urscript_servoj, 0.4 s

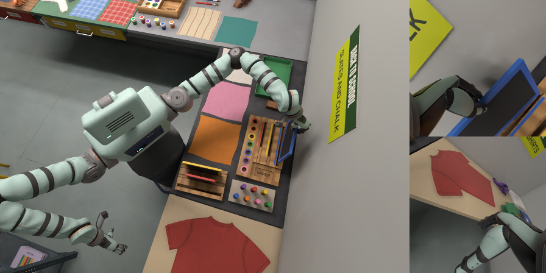R joints 14 147 -34 144 54 -14 91, 345 -363 113, -12 0 -99, 99 0 -12, 81, tips 13 -10 103, 18 89 104, 3 90 105. L joints 90 105 -72 94 104 -78 65, 532 526 242, 0 0 -100, -88 -47 0, 4, tips 13 -31 105, 18 -47 105, 4 -47 105. Torso joints 182. Base. Camera 546 46 1049, -30 19 -93, 66 75 -6
servoj([0.2494, 2.5636, -0.5932, 2.5182, 0.9493, -0.2477, 1.5892]) # right
rq_move(0) # right
set_thumb([0.013, -0.010, 0.103]) # right
set_index([0.018, 0.089, 0.104]) # right
set_middle([0.003, 0.090, 0.105]) # right
servoj([1.5706, 1.8282, -1.2545, 1.6351, 1.8128, -1.3536, 1.1425]) # left
rq_move(242) # left
set_thumb([0.013, -0.031, 0.105]) # left
set_index([0.018, -0.047, 0.105]) # left
set_middle([0.004, -0.047, 0.105]) # left
set_torso([0.182])
set_base([0.000, 0.000, 0.0000])

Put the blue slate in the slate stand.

servoj([0.2497, 2.5627, -0.5942, 2.5181, 0.9485, -0.2481, 1.5891]) # right
servoj([1.5158, 1.8340, -1.2766, 1.6686, 1.7532, -1.2600, 1.1561]) # left
rq_move(255) # left
set_thumb([0.016, -0.058, 0.092]) # left
set_index([0.016, -0.031, 0.097]) # left
set_middle([0.004, -0.036, 0.099]) # left
set_base([0.000, 0.000, -0.0006])
